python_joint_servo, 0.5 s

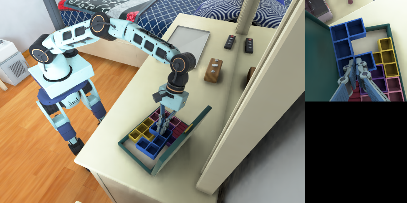R joints -37 62 -47 46 18 83 89, 672 124 127, 5 -38 -92, -99 -15 1, 3. Torso joints 433. Base. Camera 931 -182 765, -46 46 -76, 71 71 -1
arm.servo_j([-0.645, 1.090, -0.814, 0.806, 0.307, 1.440, 1.555])
arm.gripper.move(0.003)
torso.move(0.433)
base.move(0.000, 0.000, 0.000)

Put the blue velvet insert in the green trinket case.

arm.servo_j([-0.565, 1.197, -0.800, 0.688, 0.340, 1.468, 1.661])
arm.gripper.move(0.000)
